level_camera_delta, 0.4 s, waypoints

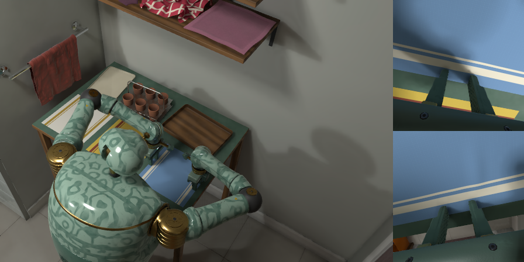R 117 1442 948, 0 100 0, 53 0 85, 34. L -90 1442 1075, 0 100 1, -53 0 -85, 33. Base. Camera 1455, 6 75 66, 100 -8 0

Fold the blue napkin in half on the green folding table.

R501505500500500500484 L500505502499500500482 B500500500
